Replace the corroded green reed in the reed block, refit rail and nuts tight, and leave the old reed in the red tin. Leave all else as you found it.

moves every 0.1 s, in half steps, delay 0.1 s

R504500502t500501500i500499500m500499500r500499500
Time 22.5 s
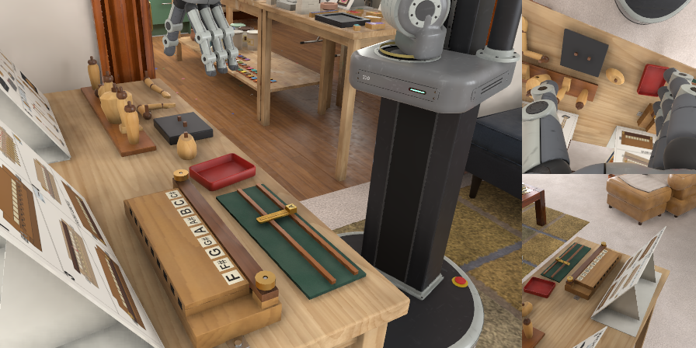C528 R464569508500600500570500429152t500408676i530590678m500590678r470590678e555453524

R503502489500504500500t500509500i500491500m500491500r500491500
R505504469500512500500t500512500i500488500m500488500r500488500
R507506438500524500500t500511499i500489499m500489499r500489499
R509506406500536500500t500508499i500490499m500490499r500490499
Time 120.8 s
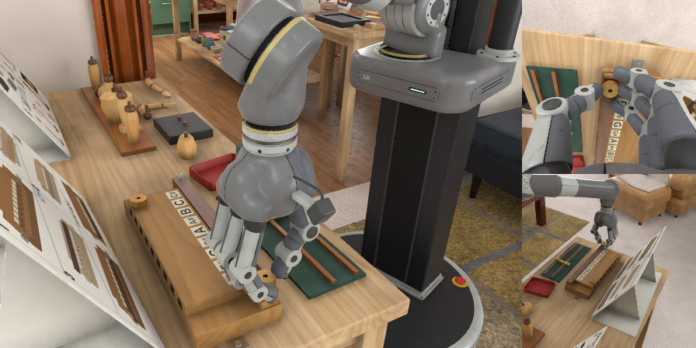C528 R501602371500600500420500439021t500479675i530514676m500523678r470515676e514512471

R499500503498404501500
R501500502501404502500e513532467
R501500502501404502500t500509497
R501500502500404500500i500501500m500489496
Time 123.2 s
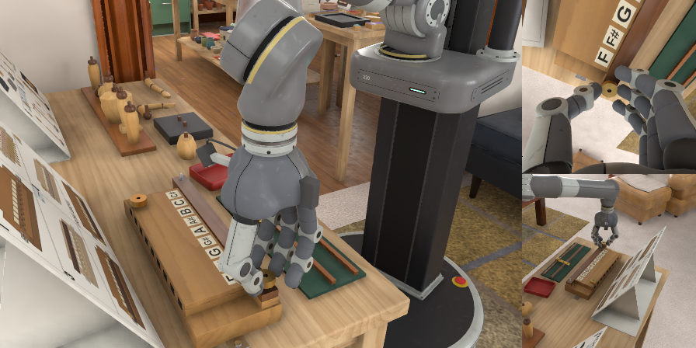C528 R501601370500600500562500578023t500477676i530517677m500523678r470517677e513514471

R502502503500572500500t500497500i500503500m500504500r500503500e510536473
R502500503497588499500t500496500i500506500m500505500r500506500
R503500505498592501500t500496500i500507501m500502500r500507501
R503500505500594500500i500506501m500500499
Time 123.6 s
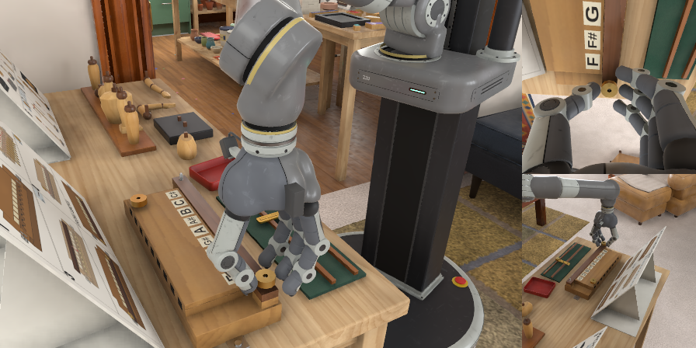C528 R501602370500600500592500540029t500474676i530519677m500527679r470520677e513514472

R504500502500594500500t500499500i500504501r500504501e511532472
R502500503500594500500m500499499
R503500505499596498500i500502500
R504500502500596500500e513530471
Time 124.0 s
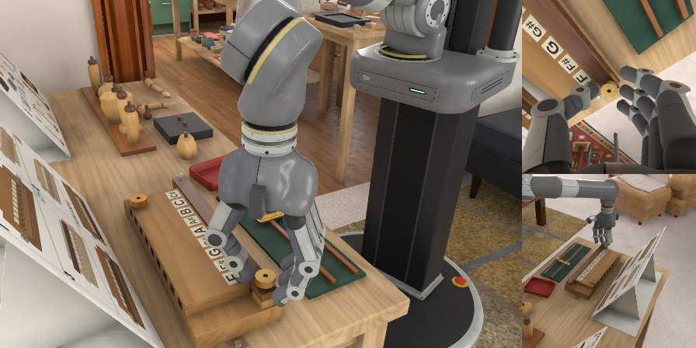C528 R501602370500600500595500469032t500472676i530525678m500527678r470525678e513514471

R502500503500594500500i500501500
R502502503500594500500e510534473
R505500504498594501500
R505500504498594501500
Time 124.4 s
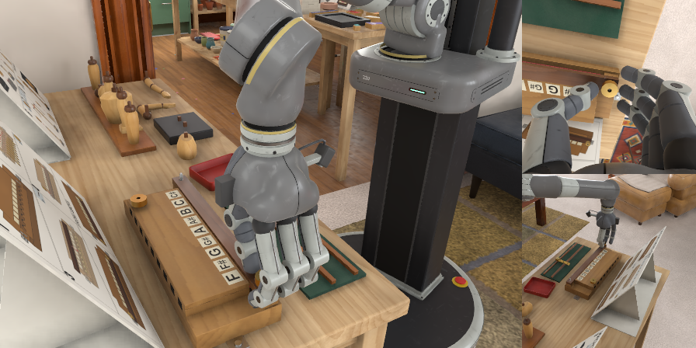C528 R501601370500600500550500413031t500472676i530526678m500526678r470526678e513514471

R502500503499594498500
R504500502499596498500e510532470
R502500503500596500500
R504502502500594500500e511532472
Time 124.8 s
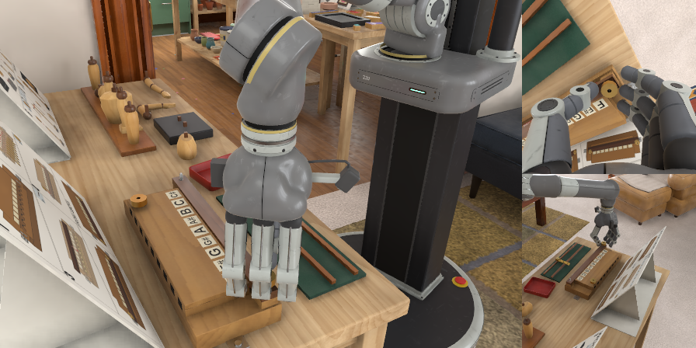C528 R501601370500600500479500402031t500472676i530526678m500526678r470526678e513513471

R504500502498594501500
R505502504500594500500e510532470
R504500502500594500500
R504500502499594498500
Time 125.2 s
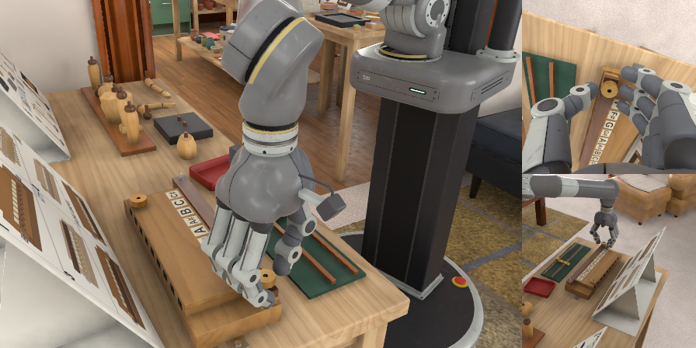C528 R501601370500600500419500441031t500472676i530526678m500526678r470526678e513513471

R504500502498594501500e510530470
R502500503498596501500
R502502503500596500500
R501500502500596500500e512532469
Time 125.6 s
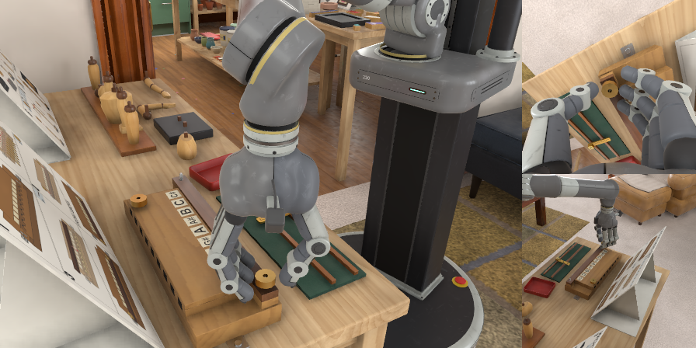C528 R501602370500600500401500511031t500472676i530526678m500526678r470526678e513513471

R503500501500592500500
R502502503500562500500
R504500502498524501500
hold
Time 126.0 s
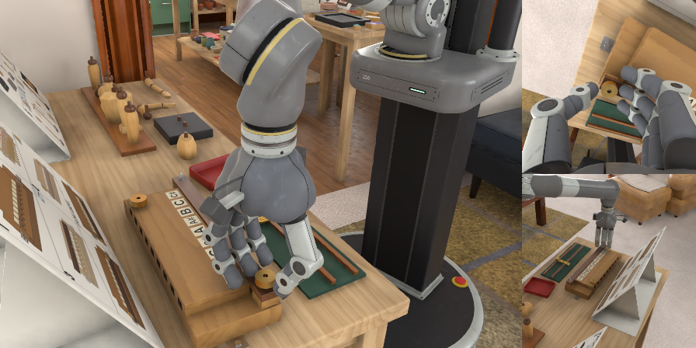C528 R501602370500600500426500568031t500472676i530526678m500526678r470526678e514513471

hold
R502500503500496500500t500503500i500498500m500498500r500497500
Rt500505500i500496500m500496500r500495500
R503500505500496500500t500505500i500496500m500496500r500495500
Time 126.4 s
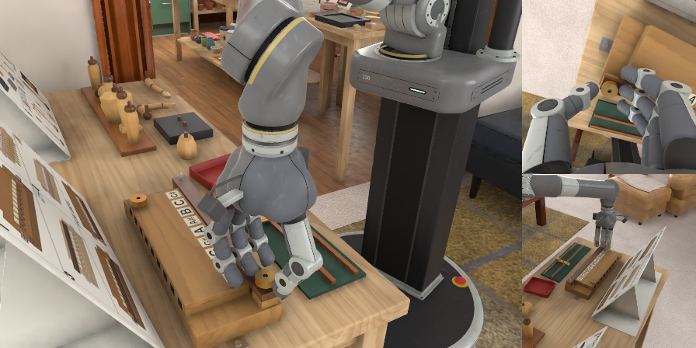C528 R501601370500600500427500568031t500472676i530526678m500526678r470525678e514513471

R503500505500494500500t500505500i500496500m500496500r500496500
R502500503500490500500t500501500i500501500m500501500r500499500
R502500503500484500500t500505498i500499499m500498499r500498499
R502502503500464500500t500510496i500496499m500495499r500496499
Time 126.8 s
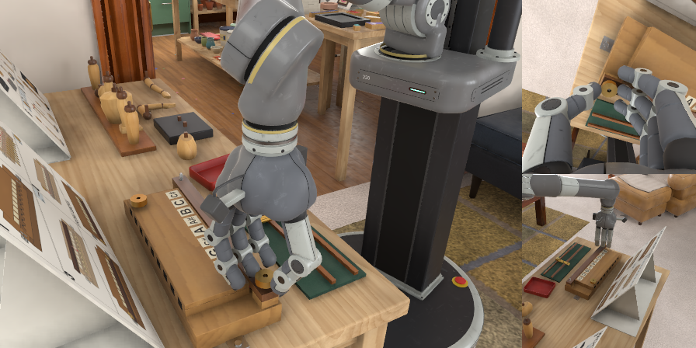C528 R501601370500600500424500564024t500476676i530522678m500523678r470520678e514512471

R502502503500442500500t500513495i500494498m500493498r500494498e508538474
R503500505500422500500
R501500506500410500500t500512496i500496499m500492498r500496499
R500500504500404500500m500491498
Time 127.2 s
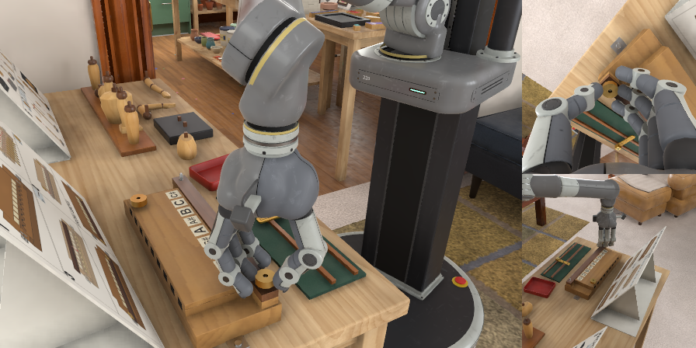C528 R501602370500600500404500528021t500479675i530517676m500523678r470515676e513513471

R500500504500402500500e508534474
R499500505500404500500i500499500m500490497
R498500504500404500500
R499500503500404500500t500510497e509534472
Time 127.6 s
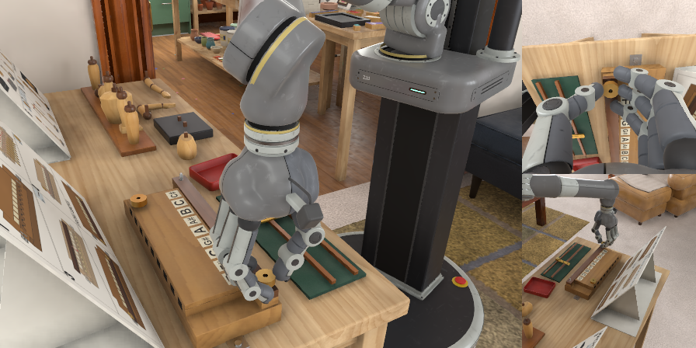C528 R502601371500600500411500455021t500479675i530515676m500524678r470513676e513513471

R499500503500404500500
R499500503500404500500t500509497i500501501m500491498
R498500501500404500500t500508497m500492498r500501500e510536470
R500500500500404500500t500507498i500502501m500493499r500502501
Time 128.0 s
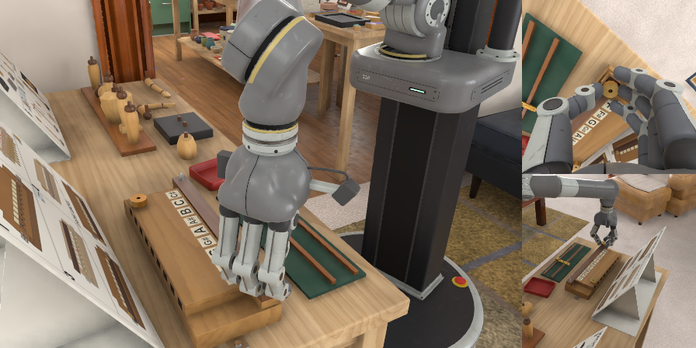C528 R501601371500600500464500407021t500479675i530515676m500524678r470513676e513513472

R500502500500402500500t500506498m500494498
R501500502500402500500t500505499r500502501
R501500502500404500500t500504499i500502501m500495499e510534470
R503502501500404500500t500503499r500502501
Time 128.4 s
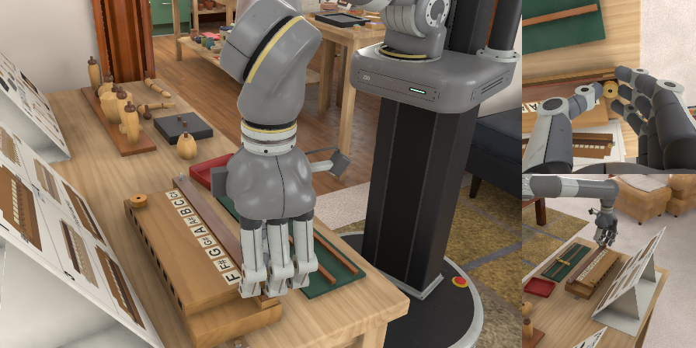C528 R501601371500600500538500407022t500479676i530516677m500524678r470515677e513513472

R503502501500404500500
R503502501500404500500t500502499i500502500m500496499r500502500e512532469
R504502502500404500500t500501499r500502500
R504502502500404500500t500502499
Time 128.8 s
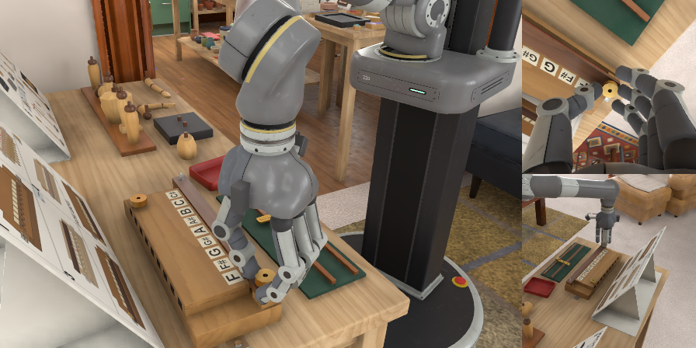C528 R501601370500600500590500457022t500478676i530518678m500523678r470517678e513514471

R504502502500402500500t500504499m500495499r500499500e510534470
R504502502500404500500t500508497i500498499m500494498r500497499
R504502502500404500500t500513495i500495498m500492497r500495498
R504500502498404501500t500513495m500491497e510532470
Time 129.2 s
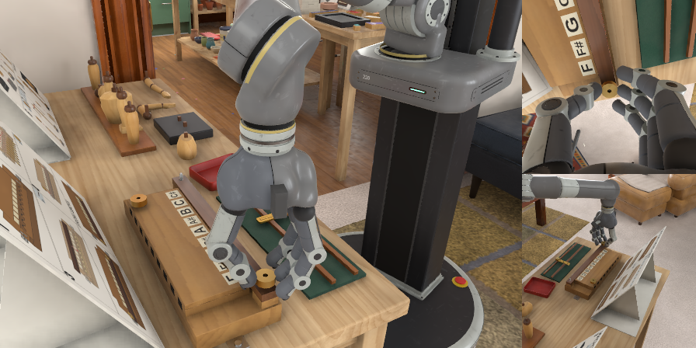C528 R501601370500600500595500530022t500477676i530519677m500523678r470517677e513514471

R504500502498414501500
R505502504500450500500t500512496m500490497e509536472
R505500504500484500500
hold
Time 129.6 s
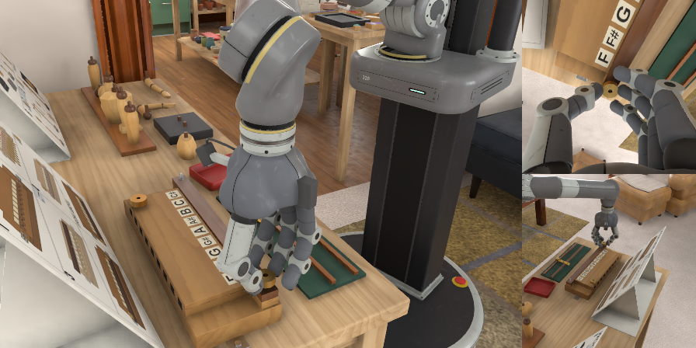C528 R501601370500600500562500578021t500479675i530515676m500523678r470513676e513515471

hold
R506502506500504500500t500508497m500493498
R505502504500512500500t500502499m500498499
R505500504500540500500t500499500i500501500m500501500r500501500
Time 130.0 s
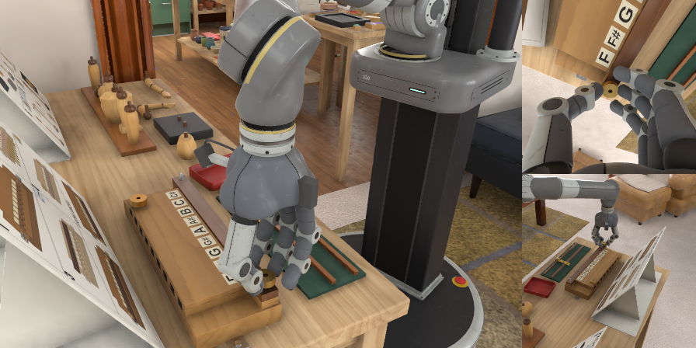C528 R501601370500600500562500579021t500479675i530515676m500523678r470513676e512515471

R505500504500570500500t500498500i500503500m500502500r500503500
R503502505500586500500t500497500i500504500m500503500r500504500e510534473
R501502506500594500500t500497500i500505500m500504500r500505500
R501502506500598500500m500502500
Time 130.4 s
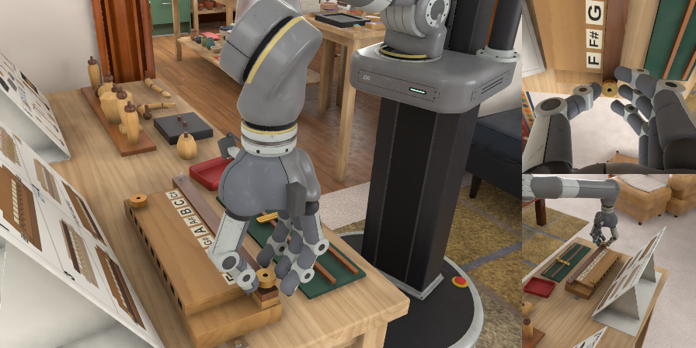C528 R501601370500600500590500543026t500476676i530517676m500525678r470515676e513515471

R504498502498598501500t500498500i500503501m500499500r500504501e511528472
R505500504500596500500t500498500i500504501r500506501
R501502506499594498500i500504502r500506502
R504498502500592500500i500504501e511530472
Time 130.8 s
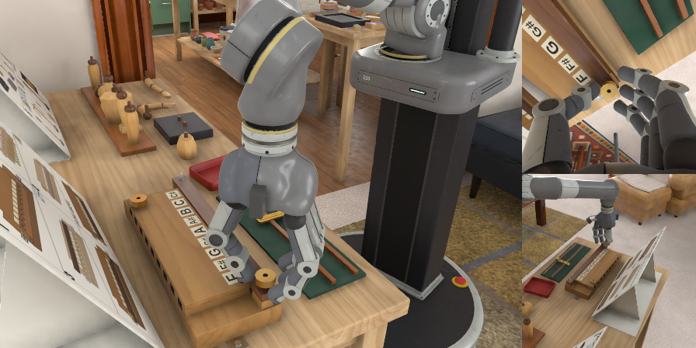C528 R501602371500600500595500469030t500473676i530521676m500526678r470520676e512515472

R504500502500592500500t500499500i500503501r500503501
R504502502500594500500
R502500503500594500500e511532472
R505498504498594501500
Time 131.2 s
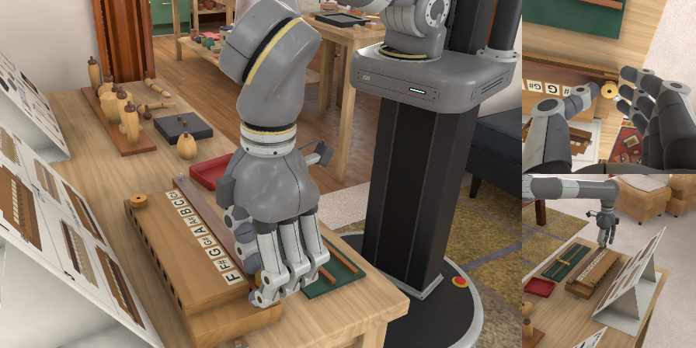C528 R501602370500600500552500414030t500472676i530525678m500526678r470525678e513514471

R503502505500596500500
R502500503500596500500e512530469
R504500502499596498500
R502502503499596498500
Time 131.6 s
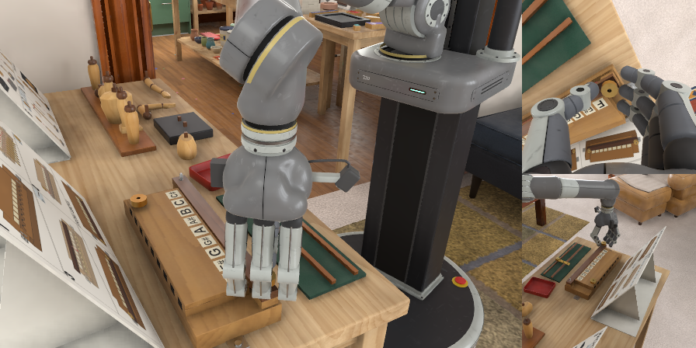C528 R501601370500600500481500402030t500472676i530525678m500526678r470525678e512515472

R502500503498596501500e510530470
R505500501498598501500
R504502502500598500500
R504500502500596500500e514528468
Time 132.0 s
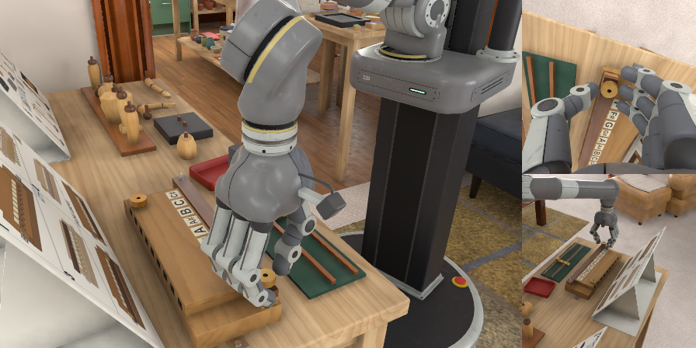C528 R501601370500600500419500441030t500472676i530525678m500526678r470525678e512515472

R504500502500596500500
R502502503500596500500e510534470
R504500502498596501500
R504502502500594504500
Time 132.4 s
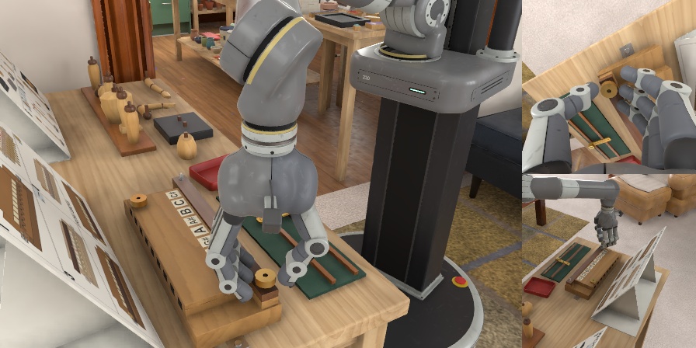C528 R501601370500600500401500512030t500472676i530525678m500526678r470525678e512515471

R504502502504590507500e526528454
R505500501503560505500
R504502502501522502500
hold
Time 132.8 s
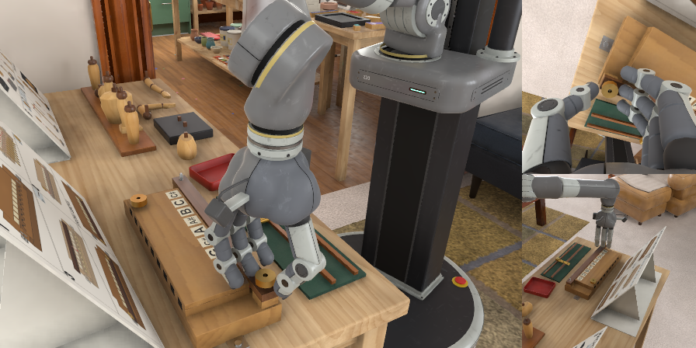C528 R501602370497600503426496567030t500472676i530525678m500526678r470525678e514515470

hold
Rt500502500i500498500m500498500r500498500
R504502502500496500500t500505500i500496500m500495500r500496500
R504502502500494500500
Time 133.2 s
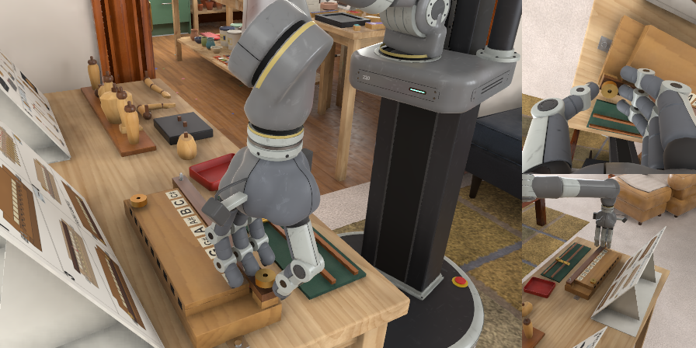C528 R501602370497600503427496568029t500473676i530525678m500525678r470525678e514515469

R502500503500494500500t500505500i500496500m500499500r500496500
R502500503498492501500t500502499i500501500m500499499r500501500
R504500502498486501500t500506497i500499499m500496498r500498499
R502500503500464500500t500510496i500496499m500493498r500496499
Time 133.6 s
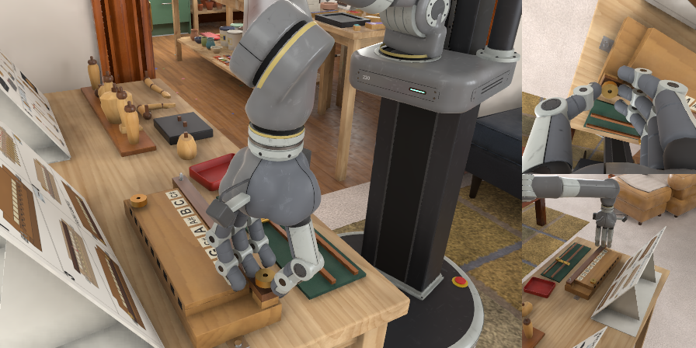C528 R501602370496600502423496563024t500477676i530522678m500524678r470522678e514515470

R502500503500440500500t500511496m500493498r500495498
R502500503500420500500i500495499m500491498r500496499e507528480
R503500505500406500500t500510497r500497499
R500500504500400500500m500490498e503528482
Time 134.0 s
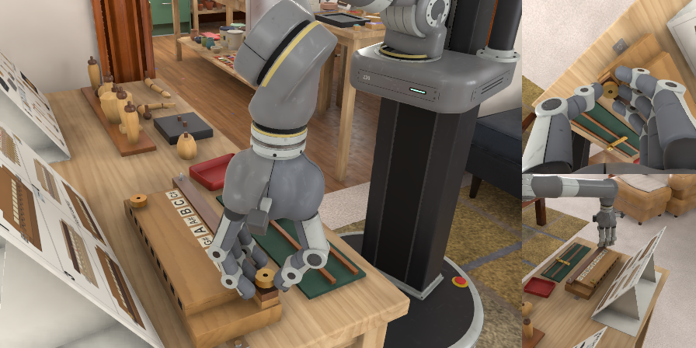C528 R502602370496600501402496518021t500479675i530517676m500524678r470517676e513514470

R500500504500400500500t500510497i500498500r500498500
R500500504500404500500m500489497
R499500503500406500500t500511496e503530482
R499500503500406500500i500499500r500499500
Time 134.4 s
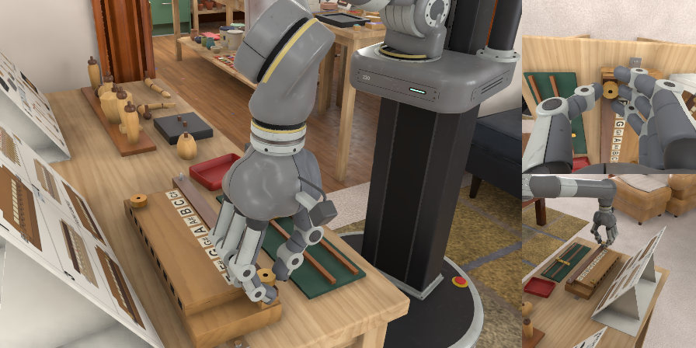C528 R502602371496600498416496445021t500479675i530515676m500523678r470515676e512513473

R499500503499408498500m500489497r500499500
R499500503499408498500e503534477
R500500500498408501500t500510497
R500502500498410501500m500490497
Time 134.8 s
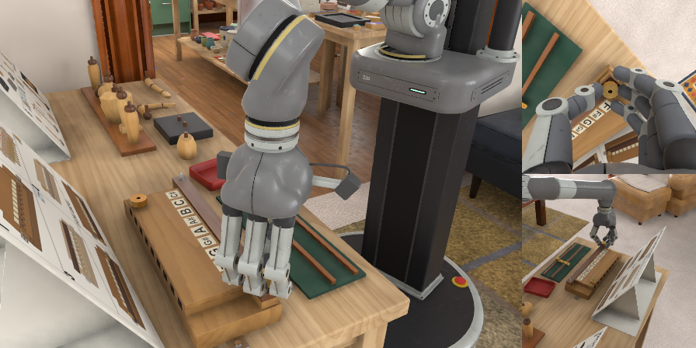C528 R501602371499600496473496404021t500479675i530514676m500523678r470514676e510514475

R500500500500410500500t500509497i500501500r500501500e509536469
R500502500500410500500t500508497m500491497
R503502501500410500500t500507498m500491498r500502501
R503500501500412500500i500501501e514534461
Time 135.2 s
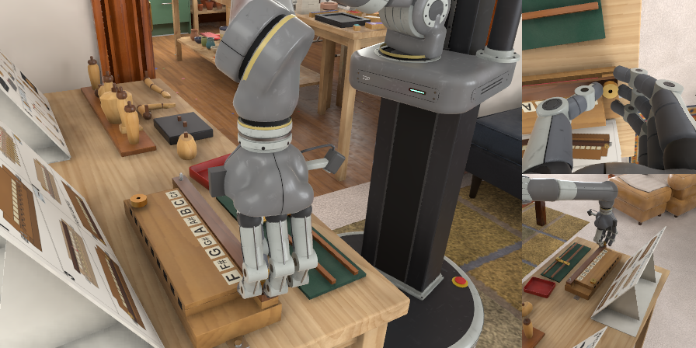C528 R501602371502600496541495409021t500479675i530515676m500523678r470515676e510515475

R503502501500412500500
R503502501500410500500t500506498i500501500m500492498
R503502501501410502500t500505498i500501500m500493498r500501500e519536458
R504502500501412502500t500504499i500502500r500502500
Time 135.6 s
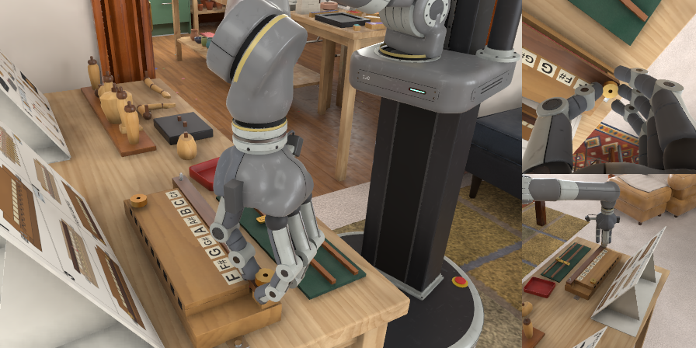C528 R500601370504600498590496456021t500479675i530516677m500524679r470516677e511515473

R504502502500412500500
R504502502500410500500i500501500m500492497r500501500
R504502502500410500500t500507498i500499500r500499500e521536457
R504502502500410500500t500509497m500491498r500498500
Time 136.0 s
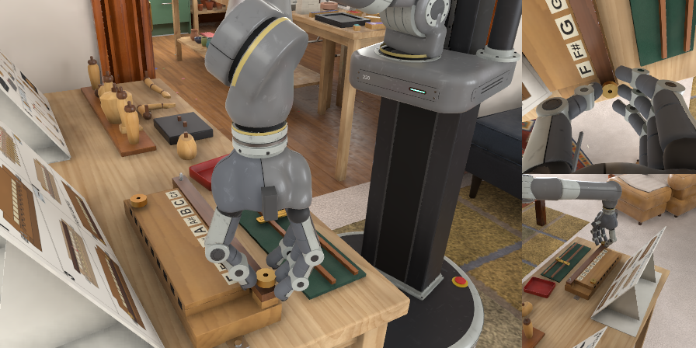C528 R501602370504600501597496524022t500478676i530517677m500523678r470517677e513516471

R504502502500412500500i500498500
R505502501498442501500t500508497
R505502504500478500500t500506498i500501500m500492498r500501500
R503502505500496500500t500504499m500493498
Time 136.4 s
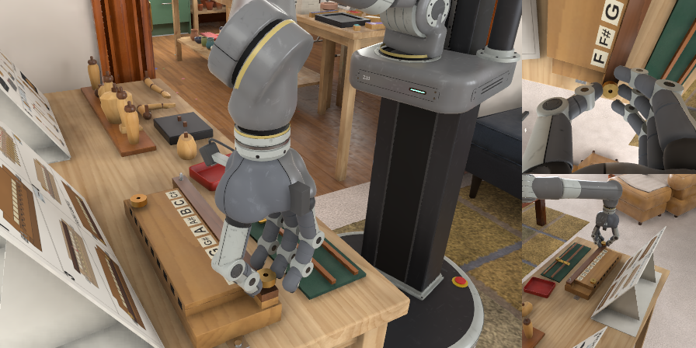C528 R501602370503600503572496569021t500479676i530516677m500523679r470516677e514516469

Rt500503499i500502500m500494498r500502500
Rt500502499
R504496502500506500500t500504499m500493498
R504490502500512500500t500506498i500499500m500492498r500499500
